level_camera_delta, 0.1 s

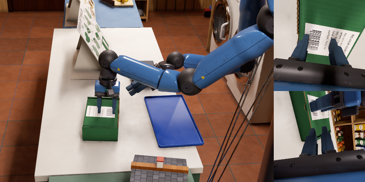R 6 894 1492, -81 47 -34, -50 -87 0, 14. L -88 942 1417, -3 100 0, -100 -3 0, 47. Base. Camera 1017, 2 51 86, 100 -3 0

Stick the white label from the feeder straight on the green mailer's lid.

R505495522500500500526 L517479503504498499501 B500500500
